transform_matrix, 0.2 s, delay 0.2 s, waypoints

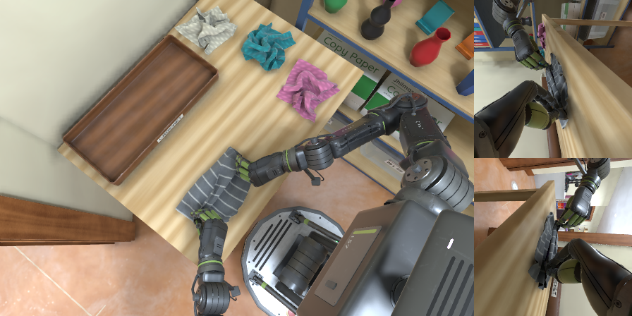R 399 -89 34, 77 2 -64, 8 99 12, 0, tips 14 43 125, 21 52 126, 5 48 126, -13 47 122, -28 49 110. L 406 103 33, 79 -7 -62, 0 99 -12, 0, tips 16 -42 123, 22 -56 125, 4 -54 125, -13 -50 122, -28 -52 110. Base. Camera 295 96 933, 14 -21 -97, -81 -59 1
right matrix: -0.634 0.075 0.770 0.399 0.140 0.990 0.019 -0.089 -0.761 0.120 -0.638 0.034; gripper: 0.000; thumb: 0.014 0.043 0.125; index: 0.021 0.052 0.126; middle: 0.005 0.048 0.126; ring: -0.013 0.047 0.122; little: -0.028 0.049 0.110
left matrix: -0.619 -0.001 0.785 0.406 -0.094 0.993 -0.072 0.103 -0.780 -0.118 -0.615 0.033; gripper: 0.000; thumb: 0.016 -0.042 0.123; index: 0.022 -0.056 0.125; middle: 0.004 -0.054 0.125; ring: -0.013 -0.050 0.122; little: -0.028 -0.052 0.110
base: 0.000 0.000 0.000

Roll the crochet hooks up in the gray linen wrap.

right matrix: -0.649 0.078 0.757 0.399 0.138 0.990 0.016 -0.089 -0.749 0.115 -0.653 0.027; thumb: 0.016 0.060 0.119; index: 0.021 0.041 0.122; middle: 0.005 0.044 0.124
left matrix: -0.635 -0.004 0.773 0.406 -0.096 0.993 -0.074 0.103 -0.767 -0.122 -0.630 0.025; thumb: 0.016 -0.049 0.120; index: 0.020 -0.049 0.123; middle: 0.004 -0.051 0.124
